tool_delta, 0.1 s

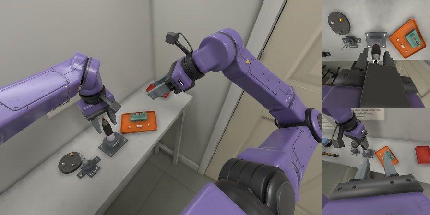R -18 284 374, -72 67 18, 25 0 97, 41. L -193 408 337, 0 100 0, 73 0 69, 46. Base. Camera 532, 0 69 72, 100 0 0

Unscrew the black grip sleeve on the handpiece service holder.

R500500500 L500500525500500515500 B500500500
